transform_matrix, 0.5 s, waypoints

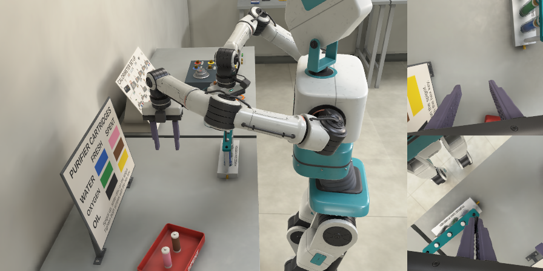R 375 44 237, 2 1 -100, 66 75 2, 4. L 570 150 203, 0 0 -100, -99 -13 0, 60. Base. Camera 136 1225 995, 22 -80 -55, -97 -23 -6
right matrix: -0.753 0.657 0.017 0.375 0.658 0.753 0.008 0.044 -0.008 0.017 -1.000 0.237; gripper: 0.004
left matrix: 0.127 -0.992 -0.004 0.570 -0.992 -0.127 0.001 0.150 -0.001 0.004 -1.000 0.203; gripper: 0.060
base: 0.000 0.000 0.000

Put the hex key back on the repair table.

right matrix: -0.934 -0.346 0.085 0.359 -0.344 0.938 0.041 0.042 -0.094 0.009 -0.996 0.249; gripper: 0.000
left matrix: 0.040 -0.996 -0.077 0.546 -0.994 -0.032 -0.108 0.147 0.105 0.081 -0.991 0.205; gripper: 0.055
